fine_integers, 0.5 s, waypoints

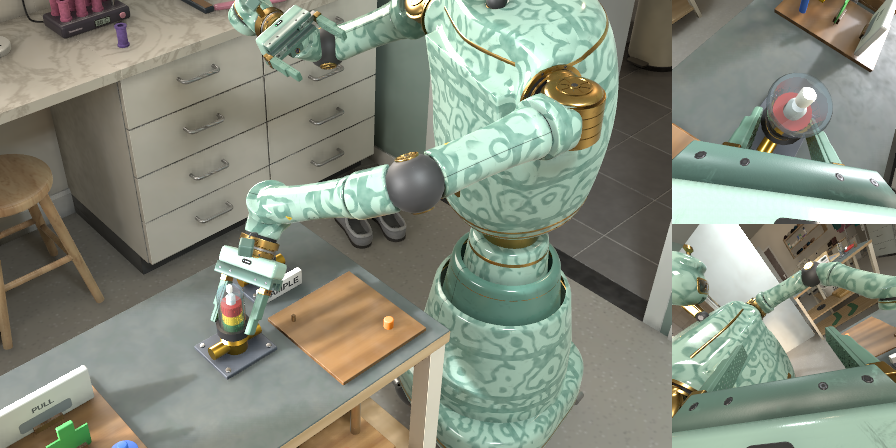R 386 -148 364, -33 94 -7, 87 28 -40, 110. L 679 179 66, 51 42 -75, 64 -77 1, 59. Camera 939 1280 1141, -30 -73 -61, -92 38 -1
38621,-14839,36409,-12302,-11379,-6258,11000,67922,17856,6585,-25661,-9379,-9804,5887

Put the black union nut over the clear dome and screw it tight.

38673,-14806,36397,-12307,-11382,-6251,11000,67935,18101,6514,-29607,758,-11219,5517
